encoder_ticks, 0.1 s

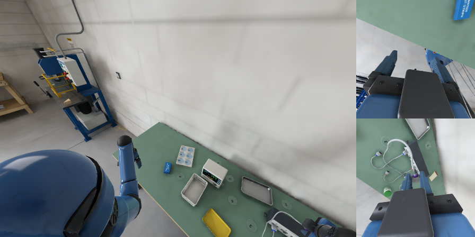R joints 26 -1 140 -1 -112 -88, 409 -381 1158, 40 -21 -89, 78 -43 45, 24. L joints 44 13 100 0 -113 -44, 385 512 1032, 0 0 -100, 0 -100 0, 94. Torso joints 845. Base. Camera 107 38 1784, 71 34 -62, 43 -90 0
2345,2033,3635,2036,779,1045,24,2549,2198,3185,2048,760,1547,94,845,0,0,2048

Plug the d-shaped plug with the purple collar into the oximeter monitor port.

2348,2041,3652,2049,793,994,1,2549,2199,3185,2048,760,1547,94,845,0,0,2048
